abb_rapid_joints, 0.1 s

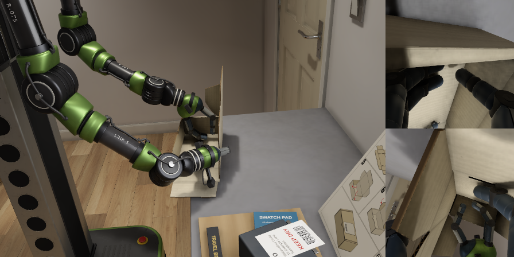R joints 10 -2 56 -62 49 -83, 492 -99 819, 34 81 -47, -90 15 -41, 66, tips 0 -20 147, 12 37 147, -12 90 139. L joints -31 -13 82 -85 -23 -78, 472 56 813, 47 -15 -87, 88 1 47, 14, tips 0 16 146, 12 -15 147, -12 -15 147. Torso joints 763. Base. Camera 454 -1041 1423, -3 88 -47, 100 -2 -9
T_ROB_R: MoveAbsJ [10.1,-2.4,56.0,-62.0,49.1,-82.6], vmax, fine, tool0;
T_ROB_R: g_MoveTo 66.3;
T_ROB_R: Set_thumb [0.0,-19.9,146.8];
T_ROB_R: Set_index [11.5,37.0,146.9];
T_ROB_R: Set_middle [-11.5,90.0,139.3];
T_ROB_L: MoveAbsJ [-30.7,-12.7,81.7,-85.2,-22.5,-77.6], vmax, fine, tool0;
T_ROB_L: g_MoveTo 13.7;
T_ROB_L: Set_thumb [0.0,15.7,145.7];
T_ROB_L: Set_index [11.5,-15.1,146.9];
T_ROB_L: Set_middle [-11.5,-15.0,146.5];
Set_torso [763.4];
Set_base [0.0,0.0,0.0];

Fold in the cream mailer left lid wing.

T_ROB_R: MoveAbsJ [10.0,-2.0,54.0,-59.9,50.7,-86.8], vmax, fine, tool0;
T_ROB_R: g_MoveTo 71.1;
T_ROB_R: Set_thumb [0.0,-19.7,146.2];
T_ROB_R: Set_index [11.5,39.7,147.4];
T_ROB_R: Set_middle [-11.5,97.8,133.5];
T_ROB_L: MoveAbsJ [-30.5,-11.0,76.8,-92.9,-22.4,-69.3], vmax, fine, tool0;
T_ROB_L: g_MoveTo 13.8;
T_ROB_L: Set_thumb [0.0,15.4,145.2];
T_ROB_L: Set_index [11.5,-14.5,146.4];
T_ROB_L: Set_middle [-11.5,-15.2,146.1];
Set_base [-0.1,0.0,0.0];
